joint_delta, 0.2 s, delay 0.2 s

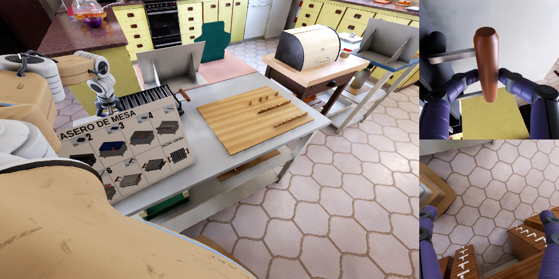R joints 37 127 15 137 -69 47 -162, 246 -375 434, 42 11 -90, 64 -74 21, 126, tips 0 -74 146, 0 74 147. L joints 80 73 -98 50 -64 -14 40, 305 771 98, 0 43 -90, -88 42 20, 17, tips 0 17 145, 0 -17 146. Torso joints 544. Base. Head 34 49. Camera 81 46 611, 54 37 -75, 56 -83 0

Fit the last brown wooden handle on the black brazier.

Rt500500500 L500498500496500501498504t500502500i500498500 B500500500
